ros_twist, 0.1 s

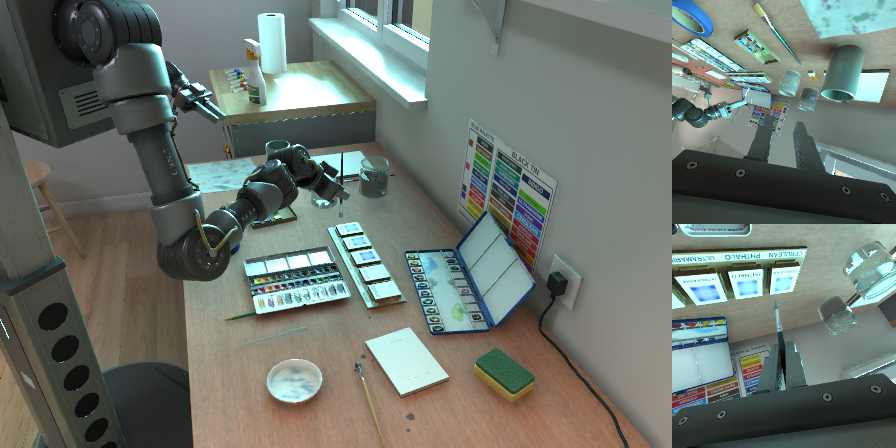R 492 -410 161, 75 -17 -64, 34 93 15, 6. L 582 104 222, 12 -87 -47, 98 18 -9, 26. Base. Camera -455 -1044 786, 70 48 -53, 57 -82 0

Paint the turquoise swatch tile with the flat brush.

right_twist: {linear: {x: -0.226, y: -0.020, z: -0.087}, angular: {x: -0.10, y: 0.26, z: -0.51}}
right_gripper: {position: 0.000}
left_twist: {linear: {x: 0.000, y: 0.000, z: 0.000}, angular: {x: 0.00, y: 0.00, z: 0.00}}
left_gripper: {position: 0.026}
cmd_vel: {linear: {x: 0.000, y: 0.000}, angular: {z: 0.00}}
